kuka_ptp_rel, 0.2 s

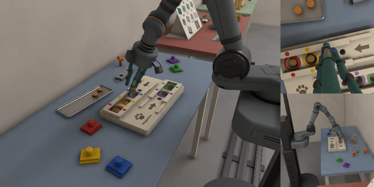R joints -22 20 16 131 -10 13 -23, 581 63 75, 36 -1 -93, 43 -88 18, 31. Torso joints 685. Base. Camera 161 763 555, 40 -74 -54, -88 -47 0

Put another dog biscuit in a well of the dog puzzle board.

PTP_REL {A1 -0.37, A2 0.72, A3 -0.34, A4 0.80, A5 -0.59, A6 -0.39, A7 0.65}
GRIP(28.3)
